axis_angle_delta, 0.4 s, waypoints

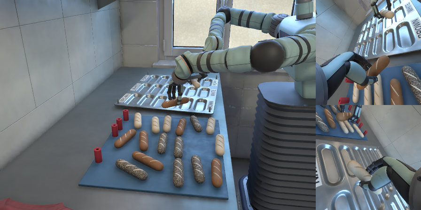R 509 -52 858, 0 0 -100, 92 40 0, 26, tips 13 20 104, 18 59 106, 4 59 105. L 572 218 859, 0 0 -100, -58 81 0, 26, tips 13 -19 105, 18 -57 105, 3 -57 105. Base. Camera 467 1241 1270, 16 -91 -39, -99 -17 -1

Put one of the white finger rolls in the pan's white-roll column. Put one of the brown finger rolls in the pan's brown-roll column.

right position: 2.6 -3.0 0.0; rotation: 0.01 -0.01 -1.00 9.4; gripper: 1.1; thumb: 0.0 0.2 -0.1; index: 0.0 -0.2 0.0; middle: 0.0 -0.1 0.0
left position: -1.1 -5.9 0.0; rotation: -0.02 0.00 1.00 15.8; gripper: 1.1; thumb: -0.1 -0.3 -0.1; index: 0.0 0.2 -0.1; middle: 0.0 0.1 0.0
base: 0.0 0.0 0.0
